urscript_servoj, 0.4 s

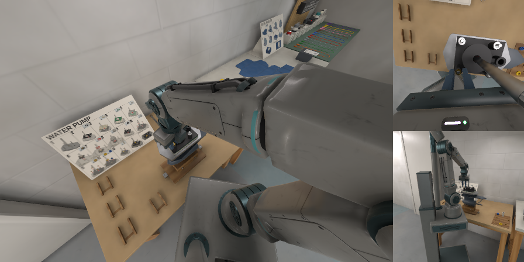R joints -25 -11 31 128 8 55 -12, 223 283 313, 4 10 -99, 89 -45 -1, 19. Torso joints 464. Base. Head 9 55. Camera -5 161 740, 57 9 -82, 15 -99 0
servoj([-0.4298, -0.1903, 0.5365, 2.2336, 0.1452, 0.9680, -0.2132])
rq_move(210)
set_torso([0.464])
set_base([0.000, 0.000, 0.0000])
set_head([0.1526, 0.9577])

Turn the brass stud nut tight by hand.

servoj([-0.3247, -0.1941, 0.6770, 2.2205, 0.0865, 0.9823, 0.4662])
rq_move(233)
set_base([0.000, 0.000, 0.0001])
